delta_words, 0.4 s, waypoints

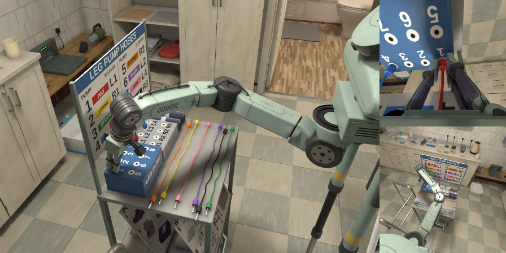R -247 744 784, -28 95 16, -43 2 -90, 14. Camera 858, 0 60 80, 100 1 0

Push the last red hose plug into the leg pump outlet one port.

R left 1 down 1 away 1 tipright 1 open 15
